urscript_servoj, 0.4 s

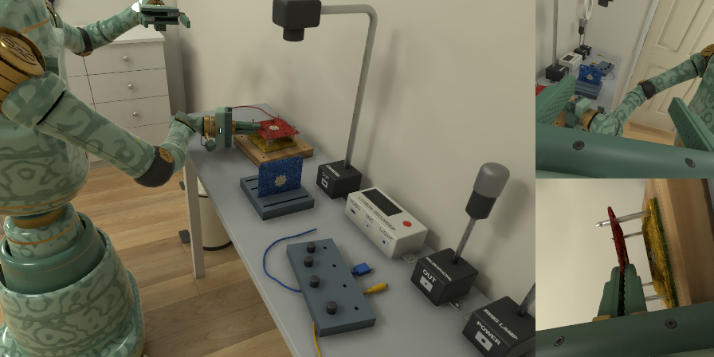R joints 53 3 -76 76 -14 -104 35, 621 -35 75, 95 -30 -3, -4 0 -100, 3. L joints 34 61 -7 115 -59 75 -74, 429 207 328, 7 -100 -7, -100 -7 7, 110. Torso joints 271. Base. Camera 258 -960 558, 33 76 -55, 92 -38 4
servoj([0.9181, 0.0589, -1.3348, 1.3349, -0.2429, -1.8197, 0.6175]) # right
rq_move(247) # right
servoj([0.5872, 1.0636, -0.1161, 2.0102, -1.0353, 1.3124, -1.2908]) # left
rq_move(0) # left
set_torso([0.271])
set_base([0.000, 0.000, 0.0000])

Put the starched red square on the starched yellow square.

servoj([0.9255, 0.0642, -1.3252, 1.3575, -0.1216, -1.8178, 0.5368]) # right
rq_move(255) # right
